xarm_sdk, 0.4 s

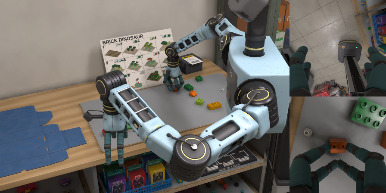R 311 -645 32, 0 0 -100, -79 61 0, 24, tips 19 -19 130, 19 22 131, -19 4 126, -19 -5 126. L 489 228 297, 0 0 -100, 0 -100 0, 112, tips 19 66 131, 19 -66 131, -19 -66 131, -19 66 131. Base. Camera 322 1175 1012, 7 -87 -49, -100 -6 -4
right.set_servo_cartesian([311.4, -644.6, 32.4, -179.8, 0.0, -127.6])
right.set_gripper_position(185)
right.move_thumb(19.0, -18.9, 129.7)
right.move_index(18.6, 21.6, 130.9)
right.move_middle(-18.6, 4.3, 126.2)
right.move_ring(-18.6, -5.1, 126.2)
left.set_servo_cartesian([489.2, 227.7, 297.0, -179.9, 0.1, 0.0])
left.set_gripper_position(850)
left.move_thumb(18.6, 66.1, 131.0)
left.move_index(18.6, -66.1, 131.0)
left.move_middle(-18.6, -66.1, 131.0)
left.move_ring(-18.6, 66.2, 131.0)
base.move(0.0, 0.0, 0.0)

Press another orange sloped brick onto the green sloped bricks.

right.set_servo_cartesian([312.0, -642.6, 46.2, -179.8, 0.0, -127.3])
right.set_gripper_position(73)
right.move_thumb(19.1, 11.2, 114.5)
right.move_index(18.6, -23.9, 99.4)
right.move_middle(-18.6, -26.2, 101.3)
right.move_ring(-18.6, 25.6, 101.7)
left.set_servo_cartesian([489.2, 227.6, 297.0, -180.0, 0.1, 0.0])
base.move(-0.1, 0.0, 0.0)
